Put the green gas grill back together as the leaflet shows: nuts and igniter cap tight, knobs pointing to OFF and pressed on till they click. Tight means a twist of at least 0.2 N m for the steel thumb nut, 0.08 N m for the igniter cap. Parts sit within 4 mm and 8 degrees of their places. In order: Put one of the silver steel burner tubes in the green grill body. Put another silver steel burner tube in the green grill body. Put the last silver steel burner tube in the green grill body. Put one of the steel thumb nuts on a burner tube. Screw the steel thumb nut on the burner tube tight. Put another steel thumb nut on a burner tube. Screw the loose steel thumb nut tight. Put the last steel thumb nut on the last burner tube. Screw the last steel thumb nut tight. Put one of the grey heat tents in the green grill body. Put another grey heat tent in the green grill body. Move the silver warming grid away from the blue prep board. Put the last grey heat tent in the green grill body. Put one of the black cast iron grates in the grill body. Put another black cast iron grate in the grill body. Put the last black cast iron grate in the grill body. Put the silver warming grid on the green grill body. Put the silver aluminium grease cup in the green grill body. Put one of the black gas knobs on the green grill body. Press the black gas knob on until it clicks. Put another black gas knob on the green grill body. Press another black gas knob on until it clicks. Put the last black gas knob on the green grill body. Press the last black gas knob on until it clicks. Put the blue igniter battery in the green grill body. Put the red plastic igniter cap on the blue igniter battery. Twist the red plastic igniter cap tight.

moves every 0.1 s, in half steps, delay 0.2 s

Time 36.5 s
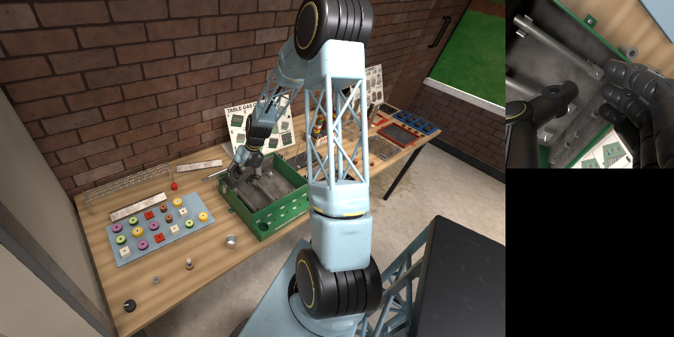C542 R504695452486599505409485538026t500474675i530524678m500524678r470524678e537529389

R477498528499574496500
R475498528499576498500
R472500527499578498500
R473500529499578496500
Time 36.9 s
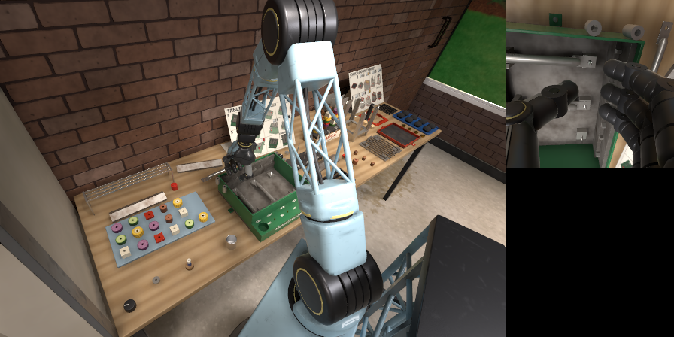C542 R499694458492599510442488580026t500474675i530524678m500524678r470524678e520531386

R473498529499578496500e405534480
R475498528498578499500e414538484
R475500530498578501500
R475500530498578501500
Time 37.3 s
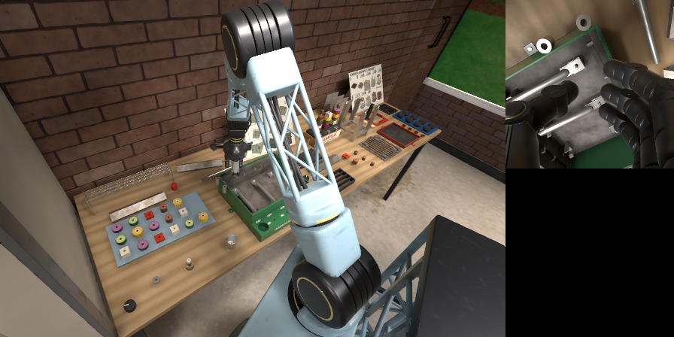C542 R493694464500599510496490599026t500474675i530524678m500524678r470524678e501537382

R475500530498578501500
R475498528498578501500
R475500530498578501500
R475500530499578502500
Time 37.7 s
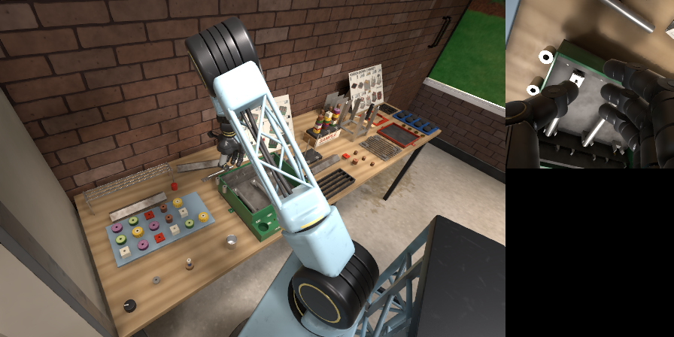C542 R488693470504600507553492585026t500474675i530524678m500524678r470524678e487546381

R475500530501578502500
R477498530501578502500
R477500528501578504500
R477502530501578504500
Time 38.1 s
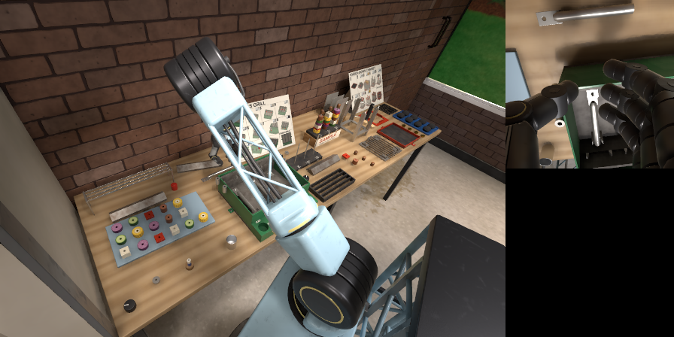C542 R483693476506600502591494541026t500474675i530524678m500524678r470524678e476556381

R477504530501578504500
R475508530501578504500e472550510
R477514528501578504500
R477524528503578503500
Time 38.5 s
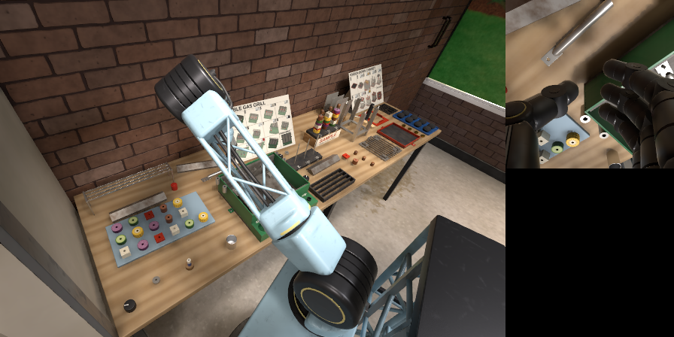C542 R478693483504600499599496483026t500474675i530524678m500524678r470524678e470566383

R479534527503574503500
R482552524502562501500
R489564518502546501500
R494562508502524501500
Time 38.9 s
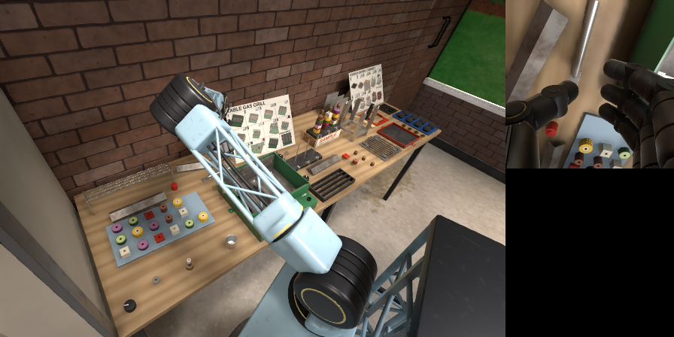C542 R472698489501600499574498432026t500474675i530524678m500524678r470524678e465577386

R499544502
R500522500
hold
hold
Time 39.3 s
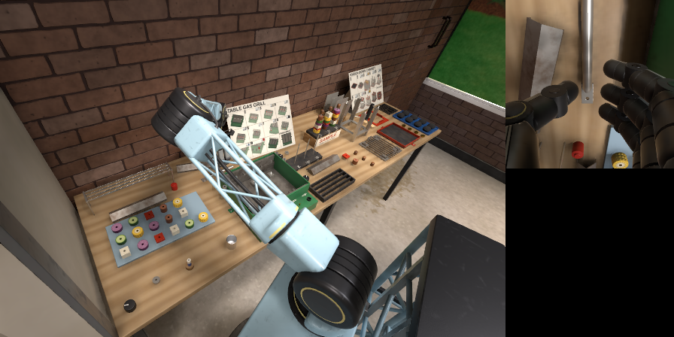C542 R471711491501600500557499418026t500474675i530524678m500524678r470524678e463587390

hold
R500518500500498500500t500497500i500503500m500503500r500503500e496514501
R500540500500494500500t500495500i500505500m500505500r500505500e496526507
R500554500500494500500e497532511
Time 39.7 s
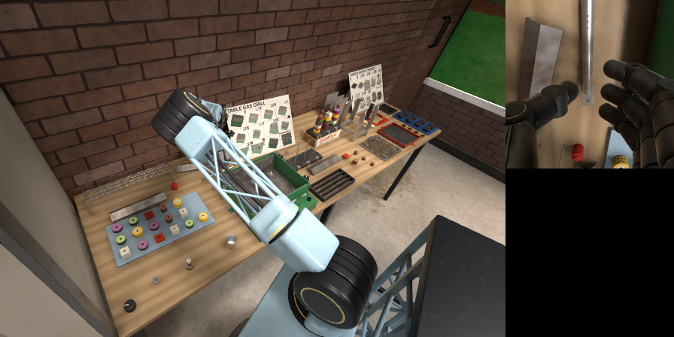C542 R471711491501600500557500418026t500474675i530524678m500524678r470524678e463587390

R500556500501496502500e499530511
R499552498
R500544500500498500500
R501530502
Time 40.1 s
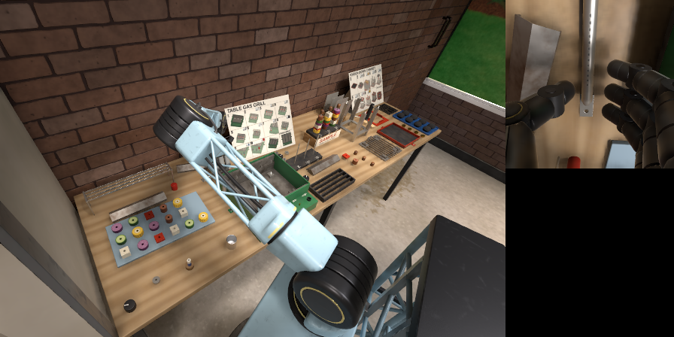C542 R471721491500600500560500420035t500470676i530528678m500528678r470528678e463594392

R500520500
R499510498
R499504498
hold
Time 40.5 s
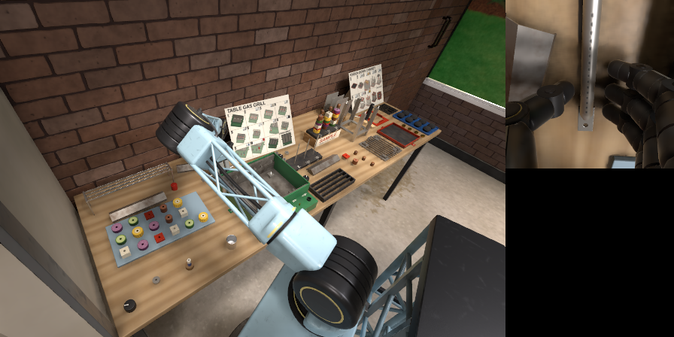C542 R471729491500600500561500421036t500469676i530529678m500528678r470528678e463598394

hold
Rt500503500i500497500m500497500r500497500
Rt500504500i500495500m500495500r500496500
Rr500496500
Rt500504500i500495500m500495500r500496500
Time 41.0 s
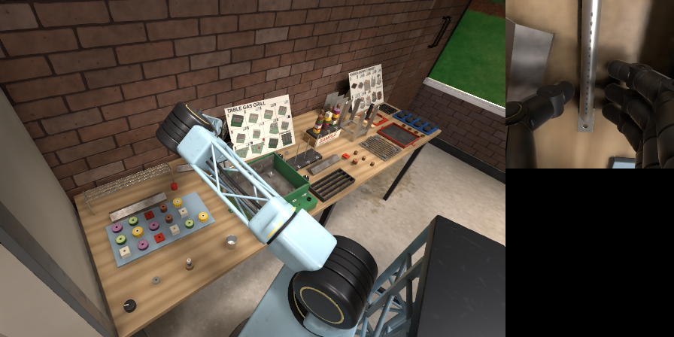C542 R471729491500600500561500421035t500470675i530528678m500528678r470528678e463598394

Rt500504500i500495500m500495500r500496500
Rt500504500i500495500r500496500
Rt500504500i500495500m500495500r500496500
Rt500504500i500495500m500495500r500496500
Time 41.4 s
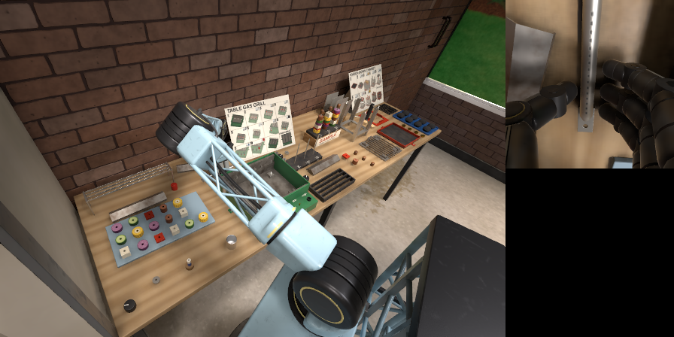C542 R471729491500600500561500421025t500473675i530522678m500522678r470523678e463598394

Rt500504500i500495500m500495500r500496500
Rt500504500i500495500m500495500r500496500
Rt500504500i500495500m500495500r500496500
Rt500499500i500501500m500501500r500496500
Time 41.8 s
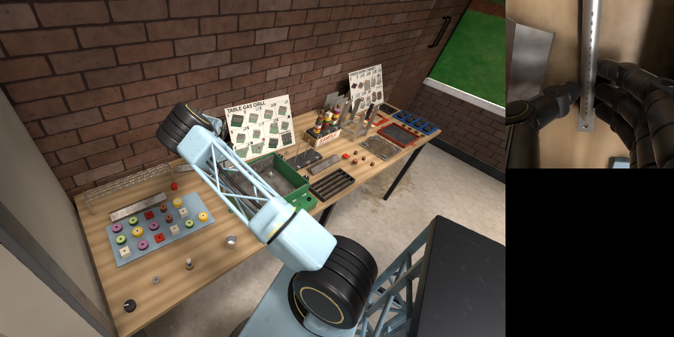C542 R470729491500600500561500421016t500477676i530516678m500516678r470518678e463598394

Ri500501500m500501500r500496501
Rt500502499i500498499m500498499r500501500
Rt500510497i500493498m500493498r500497498
Rt500519493i500489496m500489496r500493496
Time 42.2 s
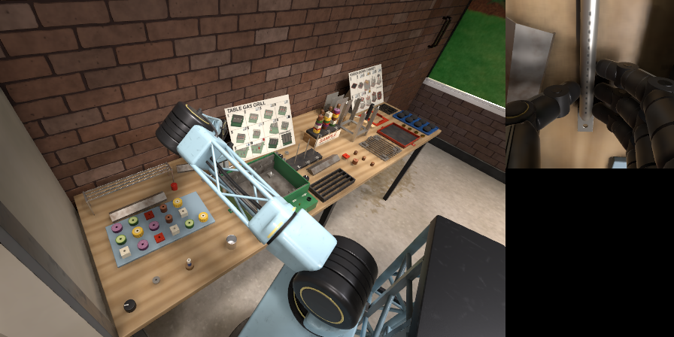C542 R471729491500600500561500421016t500476676i530515678m500515678r470514679e463598394

Rt500524490i500487495m500488495r500489495
hold
R500500500m500488495
R500494500
R500490500
